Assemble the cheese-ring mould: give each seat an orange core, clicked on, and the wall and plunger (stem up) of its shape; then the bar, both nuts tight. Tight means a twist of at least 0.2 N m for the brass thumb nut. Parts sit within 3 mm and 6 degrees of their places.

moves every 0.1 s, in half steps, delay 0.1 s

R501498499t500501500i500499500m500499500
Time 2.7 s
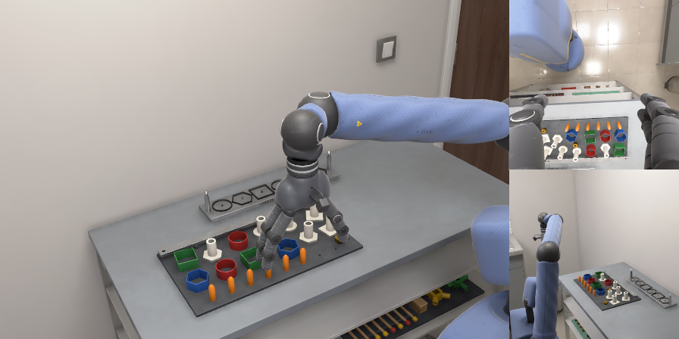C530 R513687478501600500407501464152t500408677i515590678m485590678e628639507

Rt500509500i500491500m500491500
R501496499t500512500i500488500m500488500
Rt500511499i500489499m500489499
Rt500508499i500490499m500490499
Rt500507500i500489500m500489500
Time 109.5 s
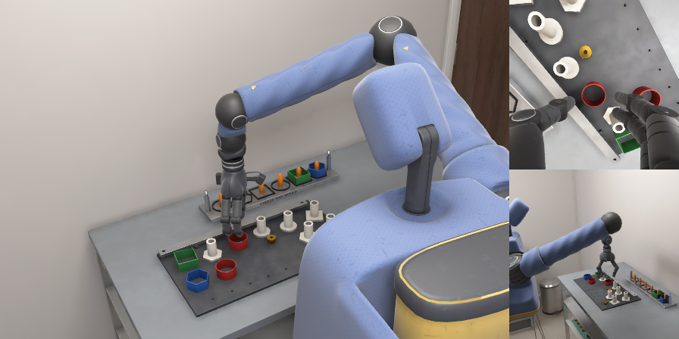C530 R474739574500600500480500402065t500456677i515543678m485543678e576617584

R498554499t500504500i500496500m500496500
R501546498502502501500t500505500i500495500m500495500
R499532497t500505500i500495500m500495500
R499514497t500505500i500495500m500495500
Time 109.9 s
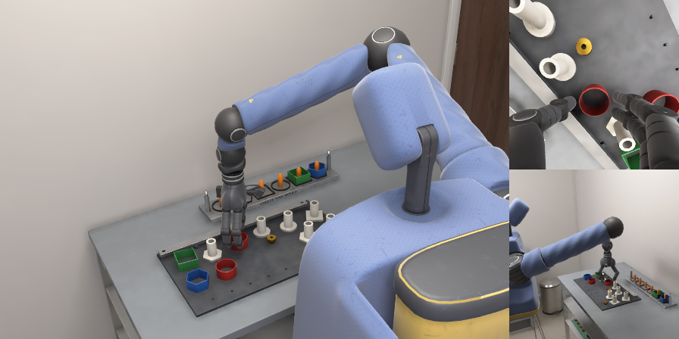C530 R474749575500600500479500402058t500459677i515539678m485540678e575623586

Rt500505500i500495500m500495500
R499498497t500505500i500495500m500495500
Rt500501500i500499500m500495500
Rt500501500i500499500m500499500
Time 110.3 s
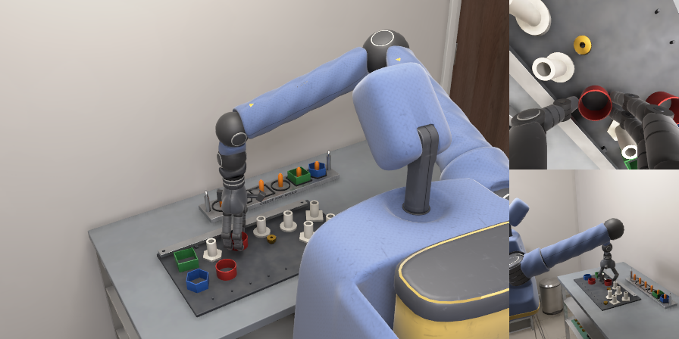C530 R473750575499600500479500402050t500463677i515535678m485534678e575624586

Rt500505499i500496499m500497499
Rt500509498i500493499m500495499
Rt500511497i500492498m500493498
Ri500492498
Rt500511497i500491498m500492498
R499496497t500510498
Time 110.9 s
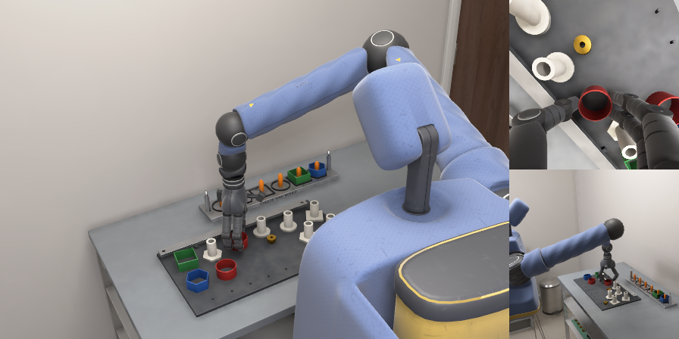C530 R473751575499600500479500402047t500465676i515535678m485534678e575624586

R499484497e496486494
R499466497e501476492
R501444503500496500500
R505432509500490500500
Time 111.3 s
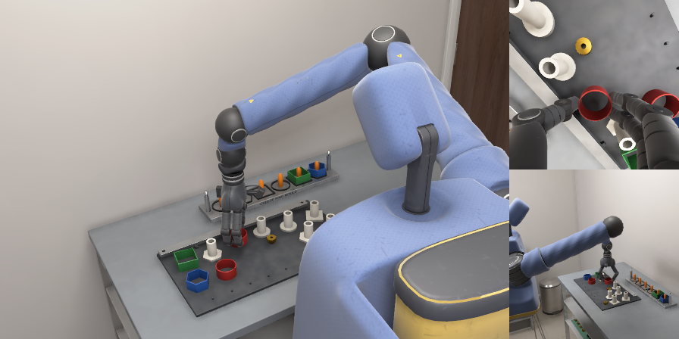C530 R474744575499600500481500402047t500464676i515535678m485534678e576619584

R510434523500488500500
R518446540501486498500
R530470564501482498500
R539486580500478500500e535490503
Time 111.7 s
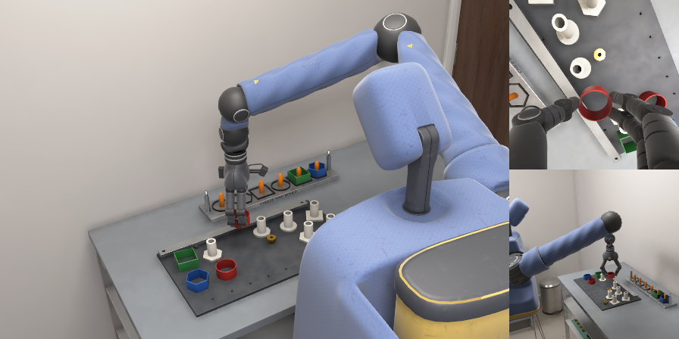C530 R478733584500600500492500400047t500464676i515535678m485534678e582612583

R543494591500476500500e535494503
R543494591500476500500e529496503
R542494593500474500500
R542492593502472501500
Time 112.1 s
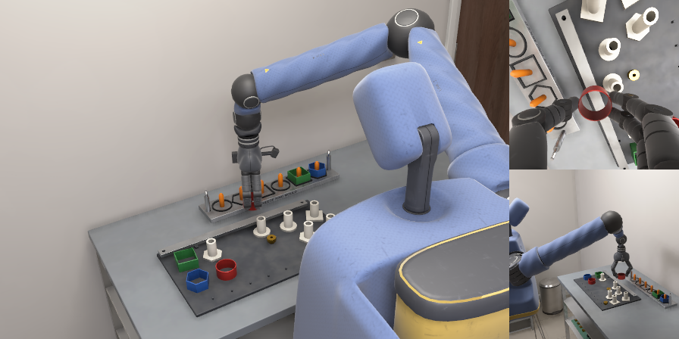C530 R487732604499600499510499401047t500464676i515535678m485534678e590610584

R542494593503472499500
R544494593503474499500
R544494593503474499500e504498500
R545494592500474500500e500500500
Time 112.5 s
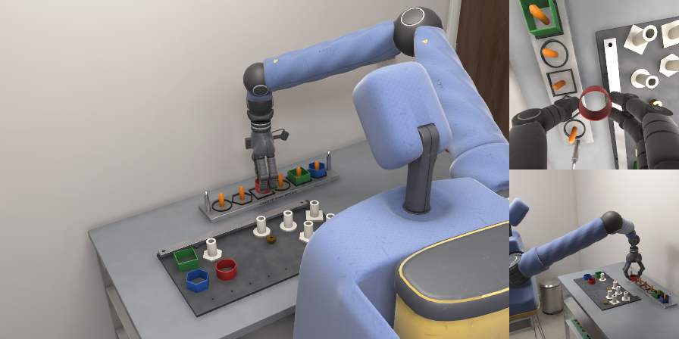C530 R497732625500600499530499405047t500464676i515535678m485534678e593610584

R541492590500476500500e497508503
R539492589503480499500e503532514
R536496577503484499500
R530504560503488499500
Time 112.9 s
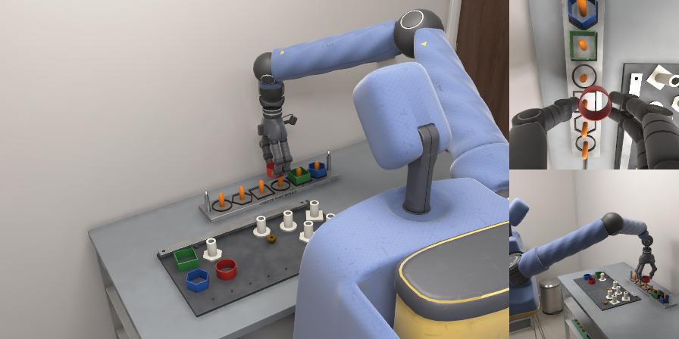C530 R504731642500600498544498410047t500464676i515535678m485534678e594612585

R516512535
R506518513
R501514503
hold
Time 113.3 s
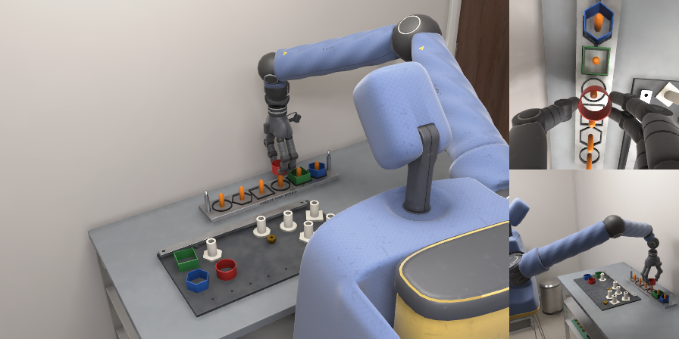C530 R508734649500600499547499412047t500464676i515535678m485534678e593615586

hold
hold
R499510497
R497526497
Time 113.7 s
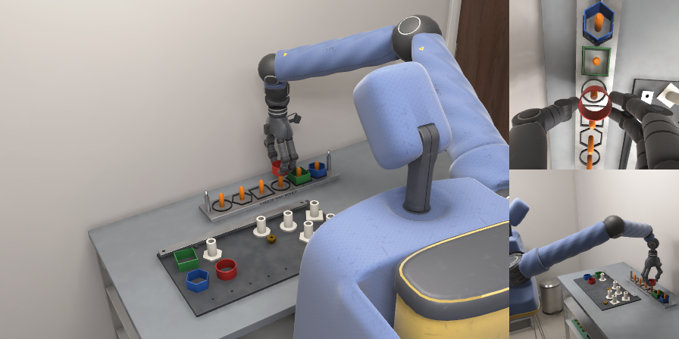C530 R508735649500600499547499412047t500464676i515535678m485534678e593615586

R498544499501500498500
R498550499e491546516
R499542497e500548517
R501528496e503542514
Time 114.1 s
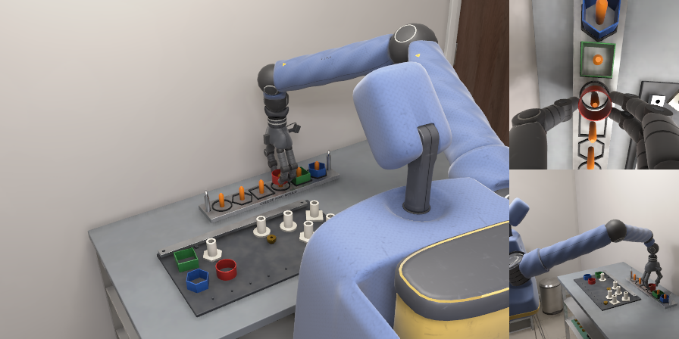C530 R508746650501600499547499412047t500464676i515535678m485534678e593623589

R500514496e499526508
R499508497e496518505
R499502497e494512504
Re497512503
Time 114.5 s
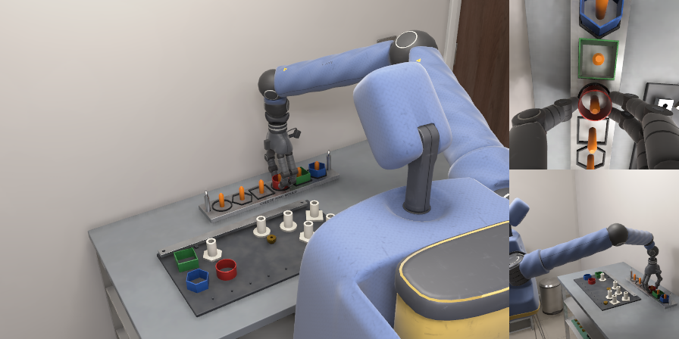C530 R508748650501600499547499412047t500464676i515534678m485534678e593626590

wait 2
R499498497t500508498i500494499m500495499
R499500497t500503500i500498500m500498500
Rt500499500i500501500m500501500
Rt500498500i500502500m500502500
Rt500497500i500503500m500503500
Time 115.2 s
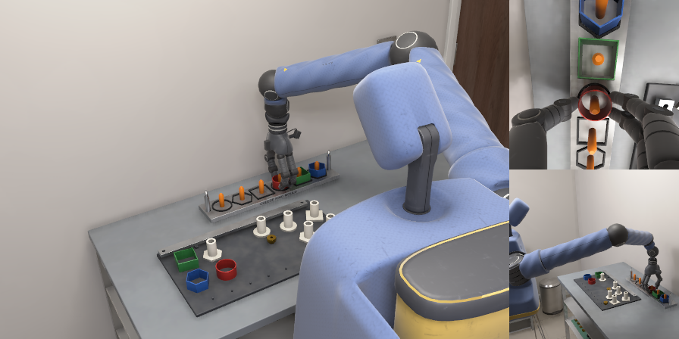C530 R508749650501600499547499412051t500463677i515536678m485535678e593627590

R499496497t500496500i500504500m500504500
R499480497t500493500i500506500m500507500
R499462497t500495500
R499442497
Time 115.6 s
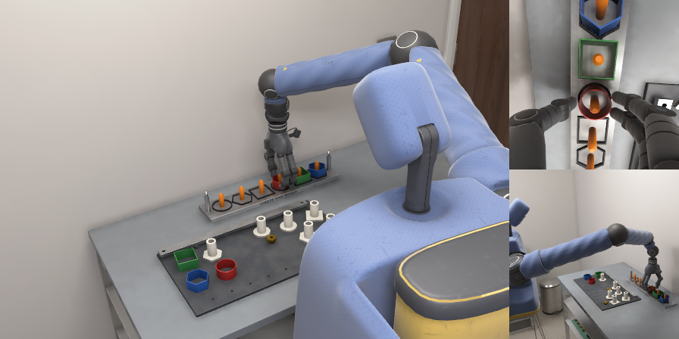C530 R508745650501600499547499412062t500457677i515541678m485541678e594625590

R498434495t500499500
R490450483i500501500
R482474465
R470490440
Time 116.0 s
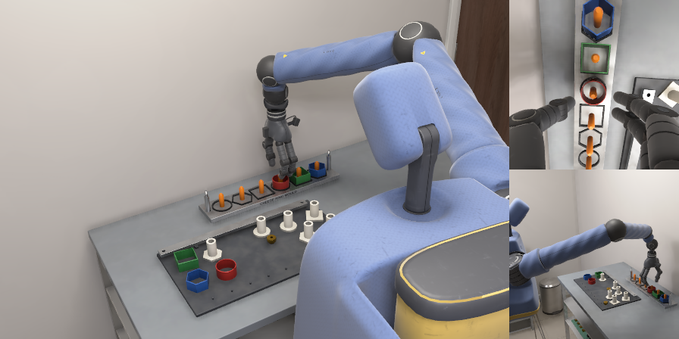C530 R506736647501600500547499412064t500456677i515542678m485543678e594620588

R459496421
R451496407e486494497
R449496402500500500500e483492495
R447496401
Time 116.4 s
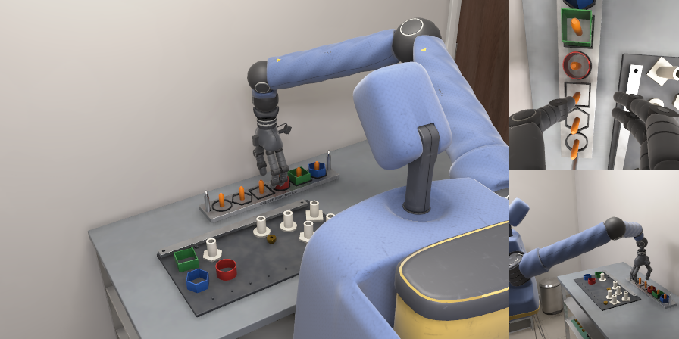C530 R498735630501600500547500412064t500456677i515543678m485543678e594618587

R447498401
R447498401
R448500399
R450500400e465500495
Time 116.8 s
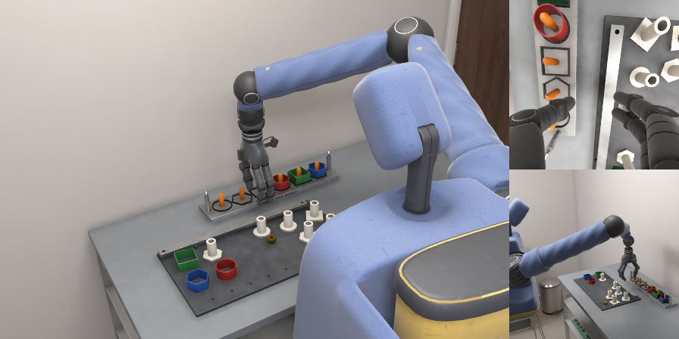C530 R487735609501600501547500412064t500456677i515543678m485543678e589616586

R447498401499500502500
R447496401
R448498399
R448500399
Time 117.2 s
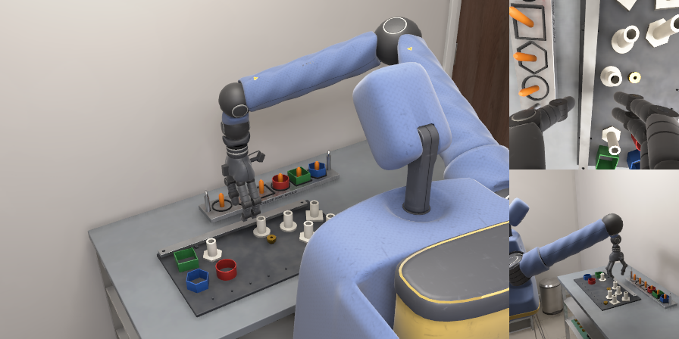C530 R475736586500600501547501412064t500456677i515543678m485543678e578616584

R447500401e446506489
R447498401e443502486
R448498399e442502483
R448498399e440506482
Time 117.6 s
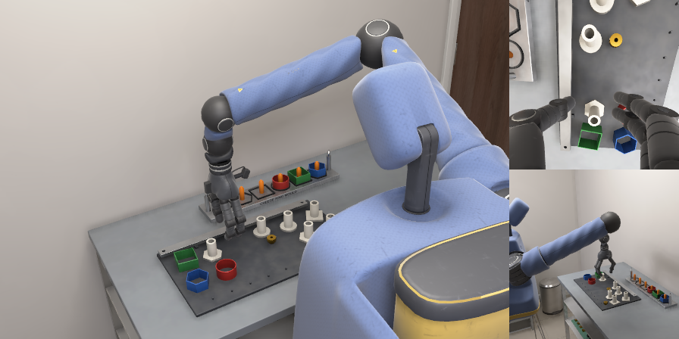C530 R464736565500600501547501412064t500456677i515543678m485543678e566616580

R448500399e438510482
R447502401e435510478
R448506404499502502500e434512476
R454512412e440516478
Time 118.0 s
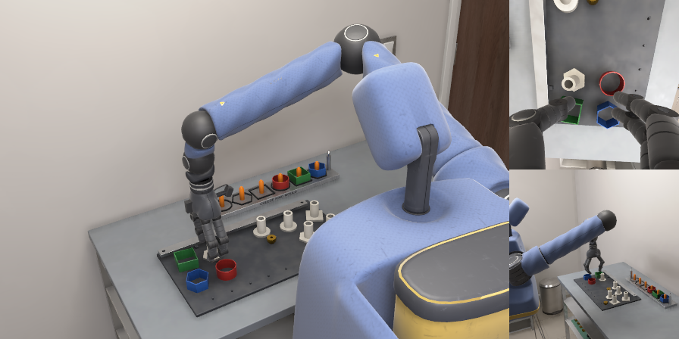C530 R454737546500600501547500412064t500456677i515543678m485543678e555616576

R463520427
R478526454
R489526478
R497516492
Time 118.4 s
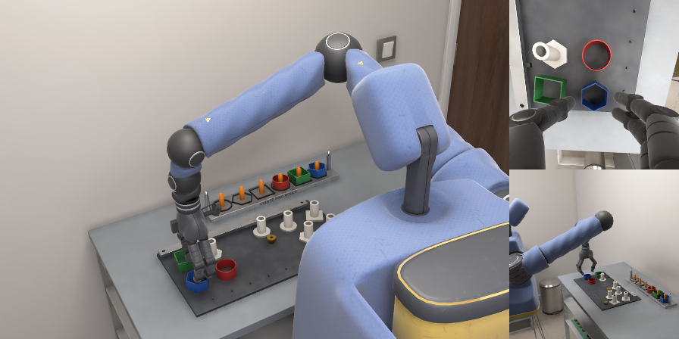C530 R447742533500600501546501411064t500456677i515543678m485543678e543621572

hold
R501498498
R501498498
hold
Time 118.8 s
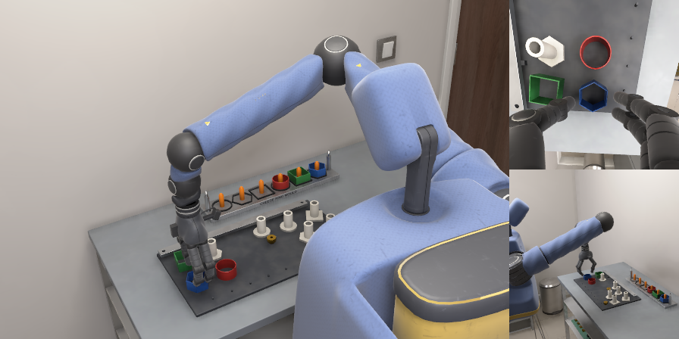C530 R447743533500600500546501411064t500456677i515543678m485543678e542621572

hold
hold
R503498499
hold
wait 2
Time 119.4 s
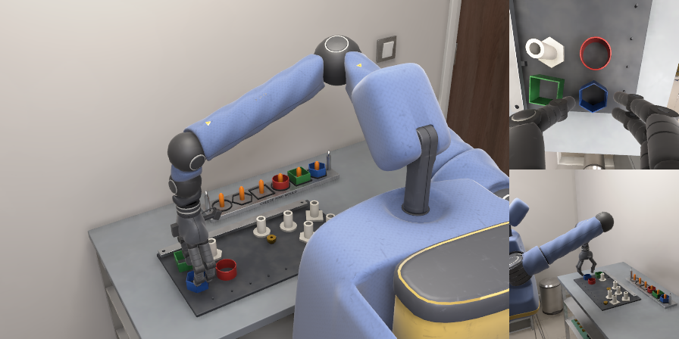C530 R448743533500600500546501411064t500456677i515543678m485543678e543621573

R498516499500498500500
R497532501499498497500t500504500i500496500m500496500
R498536499t500505500i500495500m500495500
R499528497t500505500i500495500
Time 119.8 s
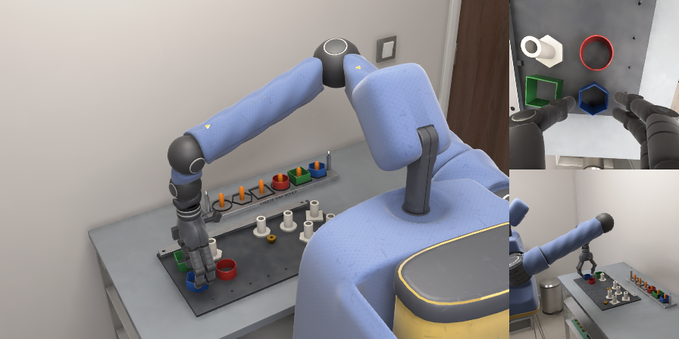C530 R447748534501600500547499412061t500458677i515541678m485541678e541625573

R499516497t500505500i500495500m500495500
Rt500505500i500495500m500495500
Rt500501500i500499500m500500501
Rt500504499i500497499m500498499
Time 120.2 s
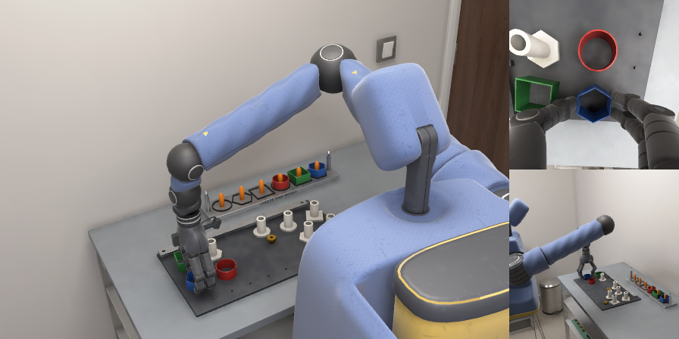C530 R447751533501600500547499412054t500461677i515537678m485538679e541627573

Rt500508498i500495499m500495499
Rt500511497i500492498m500492498
Rt500510498
Rt500510498i500491498
R501496498
R501484498m500492499
